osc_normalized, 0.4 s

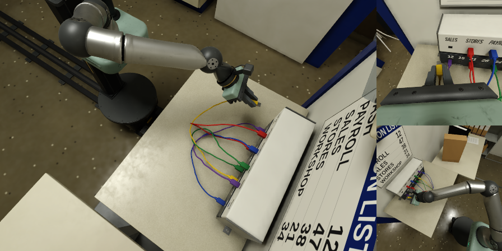R 763 4 931, 77 19 -61, 24 -97 0, 15. Base. Camera 758 -433 1569, -19 34 -92, 83 55 3

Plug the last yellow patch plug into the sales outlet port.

[0.226, -0.100, -0.019, 0.009, -0.001, -0.283, 1.00, 0.000, 0.000, 0.000]
